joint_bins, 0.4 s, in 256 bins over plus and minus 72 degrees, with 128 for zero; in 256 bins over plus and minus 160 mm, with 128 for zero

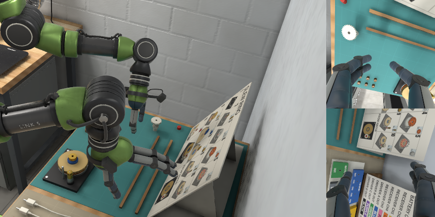R joints -17 19 88 0 -109 0, 639 -47 234, 59 19 -78, 75 23 62, 126, tips 0 -75 146, 12 74 147, -12 74 147. L joints 17 13 75 39 -95 79, 531 286 94, 0 1 -100, 9 -100 0, 41, tips 0 29 146, 12 -28 147, -12 -29 147. Torso joints 839. Camera 736 -550 854, -11 77 -62, 97 23 11

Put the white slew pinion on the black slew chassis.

128 128 128 128 128 128 255 128 128 128 128 128 128 128 128 128 138 146 97 129 139 122 83 128 128 128 128 128 128 128 128 128 128
